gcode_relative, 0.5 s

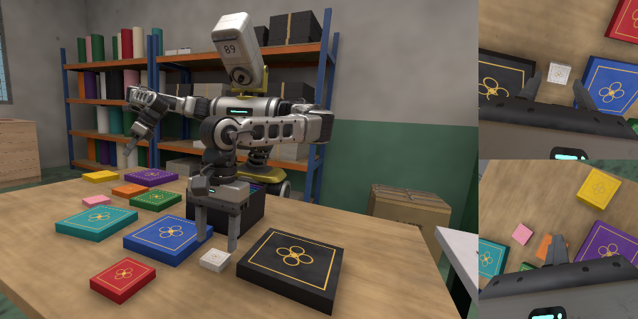R 402 -290 941, 33 -41 -85, -78 -63 0, 0. L 590 227 853, 0 0 -100, 2 -100 0, 61. Base. Camera 949 459 1097, -87 -46 -19, -48 88 5

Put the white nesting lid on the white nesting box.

T1 G91 G1 X0.0 Y0.0 Z0.0 A0.0 B0.0 C0.0 S0.3
T2 G91 G1 X0.6 Y-0.1 Z-5.1 A0.0 B0.0 C0.2 S60.6
